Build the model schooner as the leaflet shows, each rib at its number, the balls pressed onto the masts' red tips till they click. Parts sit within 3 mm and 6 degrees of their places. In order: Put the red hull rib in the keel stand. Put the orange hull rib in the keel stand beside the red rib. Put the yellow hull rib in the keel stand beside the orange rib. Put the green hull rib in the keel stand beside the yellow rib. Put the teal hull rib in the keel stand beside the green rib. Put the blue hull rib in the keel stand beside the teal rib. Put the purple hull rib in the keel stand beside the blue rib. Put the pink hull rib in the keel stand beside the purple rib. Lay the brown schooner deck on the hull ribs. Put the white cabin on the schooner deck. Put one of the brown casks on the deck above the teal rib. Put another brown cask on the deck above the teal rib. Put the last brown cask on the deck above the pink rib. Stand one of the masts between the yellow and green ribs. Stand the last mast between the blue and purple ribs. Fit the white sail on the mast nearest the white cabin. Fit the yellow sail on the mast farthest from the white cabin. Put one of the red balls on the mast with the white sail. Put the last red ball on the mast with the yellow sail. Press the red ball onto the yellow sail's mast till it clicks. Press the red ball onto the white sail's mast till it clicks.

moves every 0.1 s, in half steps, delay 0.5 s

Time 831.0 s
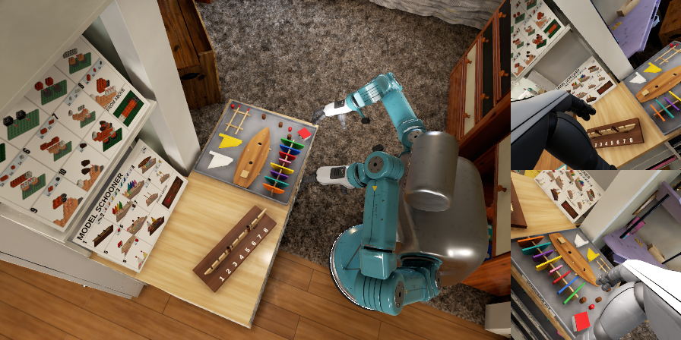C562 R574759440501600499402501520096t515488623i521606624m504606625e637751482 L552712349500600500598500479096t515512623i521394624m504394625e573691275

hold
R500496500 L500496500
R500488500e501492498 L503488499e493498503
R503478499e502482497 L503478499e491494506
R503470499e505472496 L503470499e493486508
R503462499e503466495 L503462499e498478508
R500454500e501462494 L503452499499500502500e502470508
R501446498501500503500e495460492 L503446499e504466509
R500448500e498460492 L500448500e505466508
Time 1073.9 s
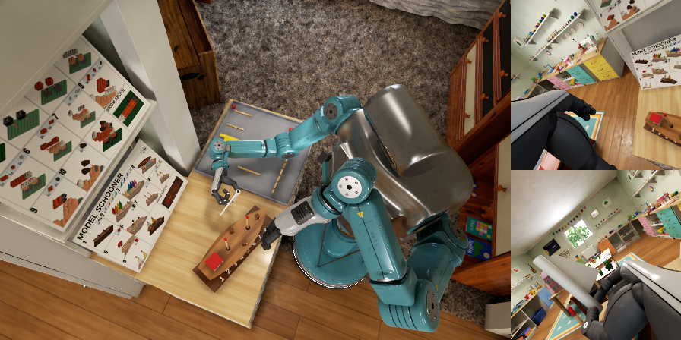C562 R483762356573512433433497426002t518534606i518557608m506545563e532771422 L520674305500600500590500544096t515512623i521394624m504394625e577667266

R487508429e473476472
R491516457
R497510482
hold
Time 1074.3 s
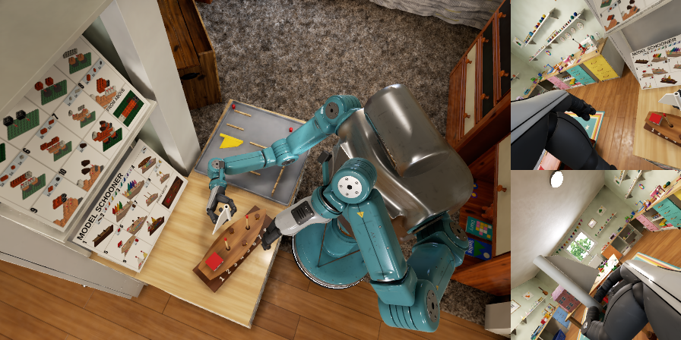C562 R480756339571491431430501428002t518534606i518557608m506545563e529770414 L520674305500600500590500544096t515512623i521394624m504394625e577667266

Rt501510495i503488492
hold
R499500502500502500500
R497504501501504503500
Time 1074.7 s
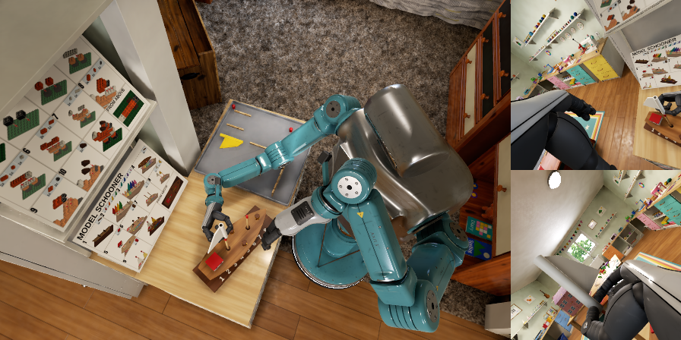C562 R477756323571488430430501429002t518534606i518558608m506545563e524765408 L520674305500600500590500544096t515512623i521394624m504394625e577667266

R497508501500506504500
R497508501500506504500
R497508501500506504500
R498508499
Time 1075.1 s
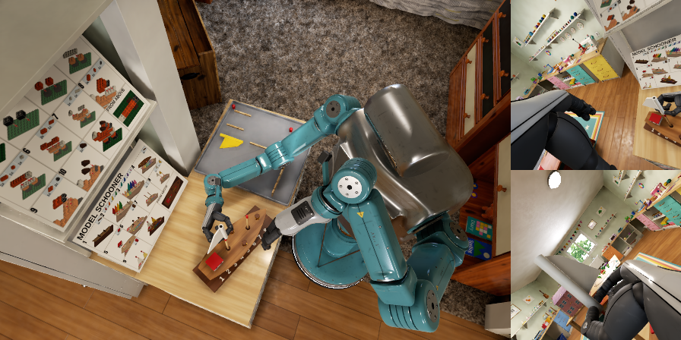C562 R477756323571489430430501429002t518534606i518557608m506545563e524765407 L520674305500600500590500544096t515512623i521394624m504394625e577667266

R500508500
R500506500500502500500
hold
hold
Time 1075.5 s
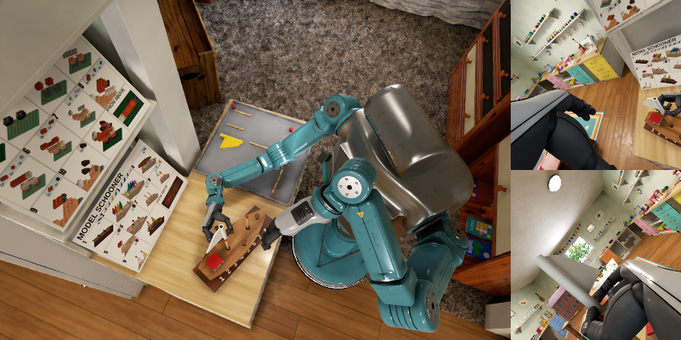C562 R477757323568491427427499432002t518534606i518557608m506545563e525766408 L520674305500600500590500544096t515512623i521394624m504394625e577667266

hold
R500500500499496502500
R499500497496494502500
R499502497
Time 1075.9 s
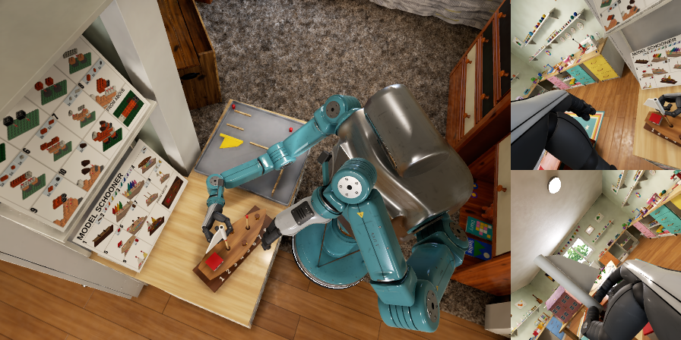C562 R476759323567491426425498433002t518534606i518557608m506545563e526766408 L520674305500600500590500544096t515512623i521394624m504394625e577667266

R500506500500498500500
R500508500
R500508500
hold
hold
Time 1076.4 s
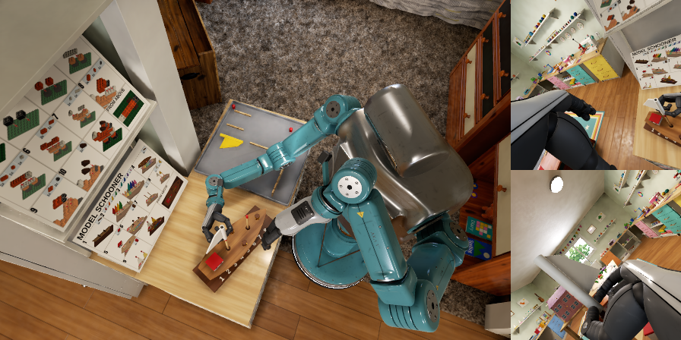C562 R476759322568491427427497432002t518534606i518557608m506545563e525765407 L520674305500600500590500544096t515512623i521394624m504394625e577667266

hold
hold
hold
R499504502
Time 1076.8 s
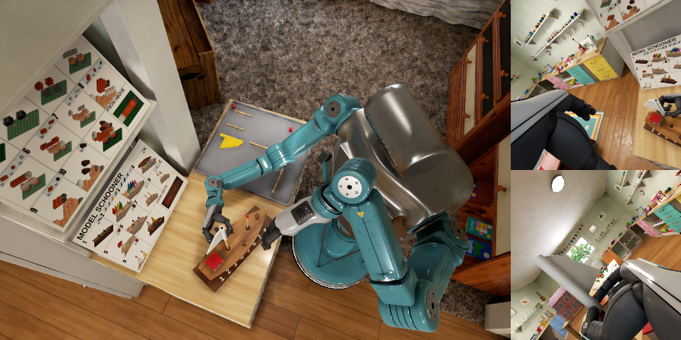C562 R477760322569491428428497431002t518534606i518557608m506545563e524765406 L520674305500600500590500544096t515512623i521394624m504394625e577667266

R501508503
R502516501
R500524500502500501500
R500534500503500502500
R500540500508500507500
